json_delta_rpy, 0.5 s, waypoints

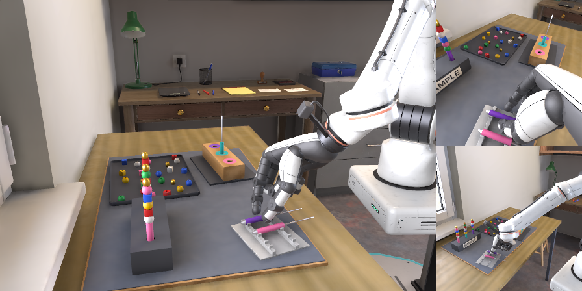R 517 298 46, 40 27 -88, 39 -92 -10, 7, tips 21 46 177, 22 87 178, 9 62 105, -14 57 94, -31 55 84. Base. Camera 623 981 427, -2 -94 -33, -100 2 0

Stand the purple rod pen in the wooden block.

{"arm": {"position": {"x": -0.3, "y": 0.7, "z": -8.7}, "thumb": {"thumb_x": 0.1, "thumb_y": 0.5, "thumb_z": 0.0}, "index": {"index_x": 0.1, "index_y": -0.8, "index_z": 0.0}, "middle": {"middle_x": -0.6, "middle_y": -0.3, "middle_z": -0.1}, "ring": {"ring_x": -0.1, "ring_y": 0.1, "ring_z": -0.3}, "little": {"little_x": 0.3, "little_y": 0.0, "little_z": 0.1}}, "base": {"forward": -0.1, "left": 0.0, "turn_left": 0.0}}
